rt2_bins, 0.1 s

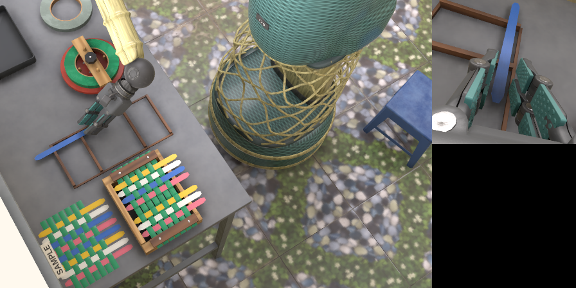R 822 -48 40, 79 -4 -61, -7 -100 -2, 27. Base. Camera 1064 710 1684, -29 -27 -92, -79 61 7

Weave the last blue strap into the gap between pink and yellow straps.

0 128 129 128 128 128 128 225 128 128 128
